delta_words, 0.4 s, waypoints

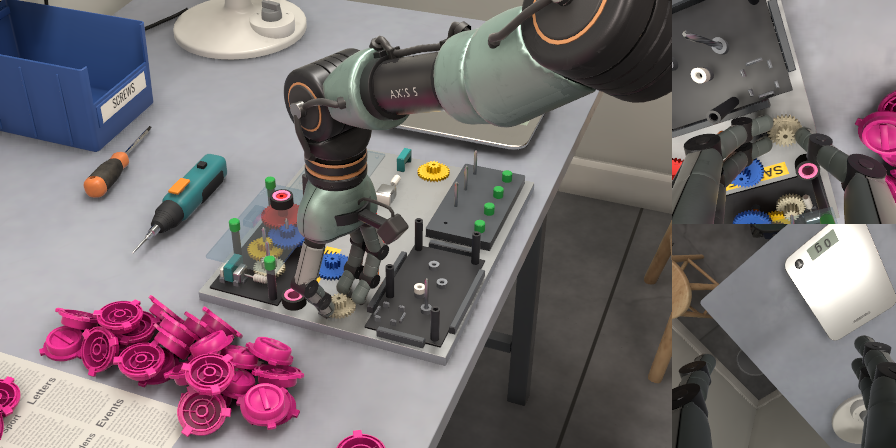R 213 519 1384, 0 100 0, -83 0 -55, 126, tips 0 -75 146, 12 74 147, -12 74 147. L -24 706 845, -2 100 -2, -70 -2 -71, 20, tips 0 19 146, 12 -18 146, -12 -18 146. Base. Camera 735, -2 59 81, 100 4 0

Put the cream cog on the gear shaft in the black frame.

R right 0 L down 1 close 20t500495500i500504500m500503500 B500500500
